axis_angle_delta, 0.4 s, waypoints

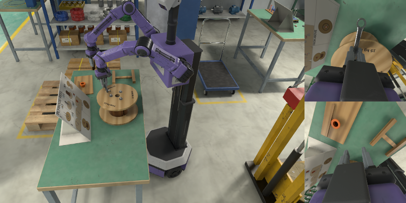R 529 -300 1077, 0 0 -100, -85 -53 0, 40. L 510 -51 1046, 0 0 -100, -99 -15 0, 13. Base. Camera 676 1214 1981, -29 -70 -66, -93 36 3

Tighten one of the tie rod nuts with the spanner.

right position: 0.0 0.0 0.0
left position: -0.1 0.4 -2.0; rotation: -0.79 -0.61 -0.01 0.4; gripper: 0.0
base: 0.0 0.0 0.0
